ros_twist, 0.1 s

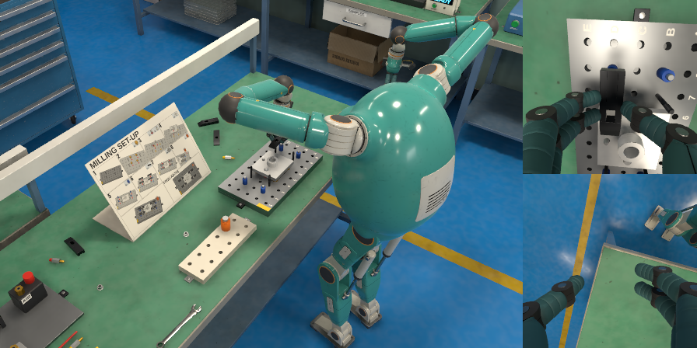R 289 -398 159, 1 0 -100, -54 84 0, 56, tips 0 -37 145, 12 35 147, -12 35 146. L 384 131 106, 5 2 -100, -97 -24 -5, 20, tips 0 20 145, 12 -17 146, -12 -17 146. Base. Camera -756 1223 1311, 56 -50 -66, -66 -75 1

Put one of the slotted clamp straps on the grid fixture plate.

right_twist: {linear: {x: 0.000, y: 0.000, z: 0.000}, angular: {x: 0.00, y: 0.00, z: 0.00}}
right_gripper: {position: 0.056}
right_thumb: {thumb_x: 0.000, thumb_y: 0.000, thumb_z: 0.000}
right_index: {index_x: 0.000, index_y: 0.000, index_z: 0.000}
right_middle: {middle_x: 0.000, middle_y: 0.000, middle_z: 0.000}
left_twist: {linear: {x: 0.010, y: 0.000, z: -0.013}, angular: {x: 0.10, y: -0.01, z: 0.00}}
left_gripper: {position: 0.005}
left_thumb: {thumb_x: 0.000, thumb_y: 0.000, thumb_z: 0.000}
left_index: {index_x: 0.000, index_y: 0.000, index_z: 0.000}
left_middle: {middle_x: 0.000, middle_y: 0.000, middle_z: 0.000}
cmd_vel: {linear: {x: 0.000, y: 0.000}, angular: {z: 0.00}}
